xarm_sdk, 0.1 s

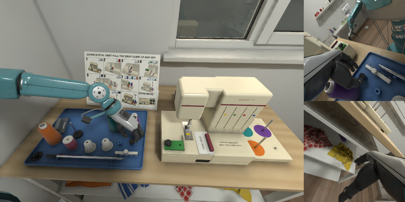R 341 -361 678, 0 0 -100, 100 0 0, 96, tips 15 -12 123, 21 106 124, 4 106 125. L 401 224 870, -1 -1 -100, -5 100 -1, 31, tips 15 -24 125, 24 -70 125, 6 -70 125. Base. Head 22 42. Camera 160 31 1334, 69 28 -67, 38 -93 0
right.set_servo_cartesian([341.3, -360.9, 677.8, -180.0, 0.1, 90.1])
right.set_gripper_position(850)
right.move_thumb(15.0, -12.0, 123.1)
right.move_index(21.2, 105.6, 124.2)
right.move_middle(4.0, 106.3, 125.3)
left.set_servo_cartesian([401.1, 223.9, 870.1, -179.6, -0.3, -176.9])
left.set_gripper_position(277)
left.move_thumb(15.2, -23.6, 124.5)
left.move_index(23.6, -69.8, 125.5)
left.move_middle(6.2, -69.9, 125.1)
base.move(0.0, 0.0, 0.0)
head.move(22.1, 41.8)

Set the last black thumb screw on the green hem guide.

right.set_servo_cartesian([341.1, -360.7, 677.9, -180.0, 0.1, 90.1])
left.set_servo_cartesian([401.7, 225.4, 854.1, -180.2, 0.0, -177.4])
left.set_gripper_position(278)
left.move_thumb(15.2, -24.2, 124.2)
left.move_index(23.6, -69.4, 125.4)
left.move_middle(6.2, -69.6, 125.4)
base.move(-0.1, 0.0, 0.0)
